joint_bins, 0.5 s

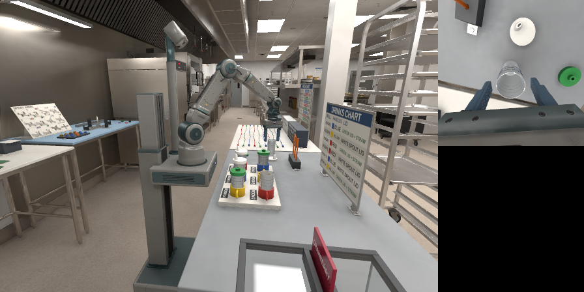R joints -37 28 -11 99 7 54 95, 505 254 103, -1 0 -100, -94 -33 1, 71. Torso joints 500. Base. Camera 340 -1120 422, -11 96 -26, 99 12 0

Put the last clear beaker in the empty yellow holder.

128 132 129 133 129 117 127 164 128 128 128 128
